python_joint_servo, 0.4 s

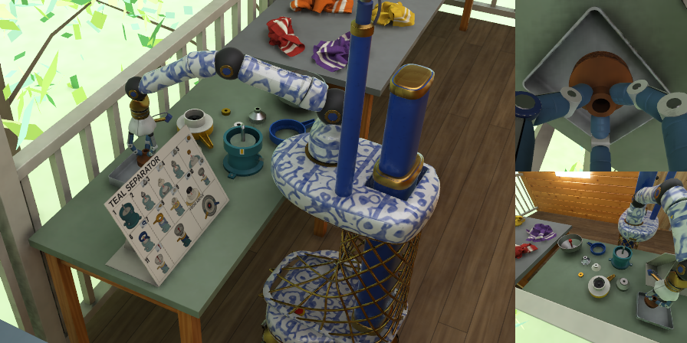R joints -21 64 0 55 0 62 -90, 638 220 844, 0 -1 -100, -36 93 -1, 19, tips 0 -17 145, 15 8 145, -16 9 146. Torso joints 543. Base. Camera -616 1555 2242, 40 -66 -64, -85 -52 1
arm.servo_j([-0.372, 1.115, -0.008, 0.956, -0.003, 1.076, -1.571])
arm.gripper.move(0.019)
arm.move_thumb(0.000, -0.017, 0.145)
arm.move_index(0.015, 0.008, 0.145)
arm.move_middle(-0.016, 0.009, 0.146)
torso.move(0.543)
base.move(0.000, 0.000, 0.000)

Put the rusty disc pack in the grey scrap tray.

arm.servo_j([-0.371, 1.165, -0.005, 0.948, -0.007, 1.033, -1.569])
arm.gripper.move(0.004)
arm.move_thumb(0.000, 0.002, 0.134)
arm.move_index(-0.009, -0.006, 0.128)
arm.move_middle(0.008, -0.007, 0.128)
